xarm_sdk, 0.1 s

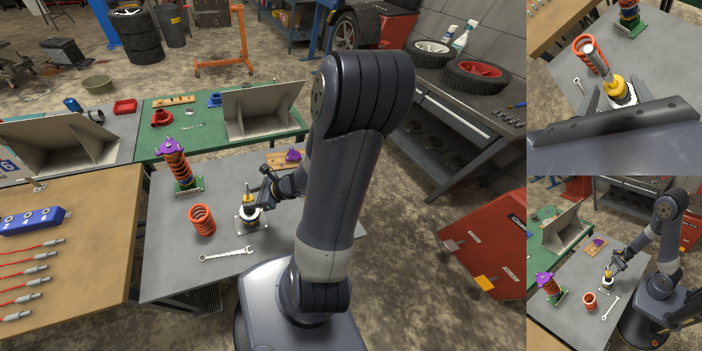R 382 82 204, 37 65 -66, 87 -50 0, 58. Base. Head -16 52. Camera 14 133 802, 60 -17 -79, -27 -96 0
arm.set_servo_cartesian([381.5, 81.5, 204.0, 179.8, -48.3, 60.1])
arm.set_gripper_position(449)
base.move(0.0, 0.0, 0.0)
head.move(-15.6, 51.7)

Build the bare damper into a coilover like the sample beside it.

arm.set_servo_cartesian([376.3, 72.0, 233.6, 179.8, -48.4, 60.2])
